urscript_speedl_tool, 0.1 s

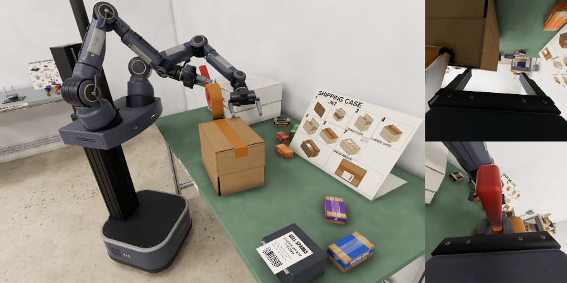R -43 303 1120, 91 35 -22, 16 -78 -61, 22. L 113 416 994, 7 45 -89, 99 4 10, 110. Base. Camera 621, -4 48 88, 100 9 0

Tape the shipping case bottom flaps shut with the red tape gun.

speedl(in_tool([-0.028, -0.048, 0.026, 0.00, 0.00, 0.00]), a=5) # right
rq_move(254) # right
speedl(in_tool([0.000, 0.000, 0.000, 0.00, 0.00, 0.00]), a=5) # left
rq_move(0) # left
set_base([0.000, 0.000, 0.00])
